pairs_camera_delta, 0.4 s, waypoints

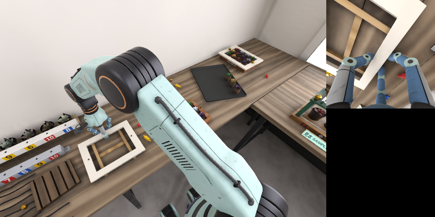R -277 114 724, 9 73 68, -55 -54 64, 34, tips 0 -26 148, 21 14 147, -20 14 148. Base. Camera 657, 0 -63 -78

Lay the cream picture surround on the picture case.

position x=+0 y=+0 z=+0 grip=-32 thumb thumb_x=+0 thumb_y=+31 thumb_z=-18 index index_x=-32 index_y=-20 index_z=-22 middle middle_x=+31 middle_y=-20 middle_z=-23 | base forward=+0 left=+0 turn_left=+0.0
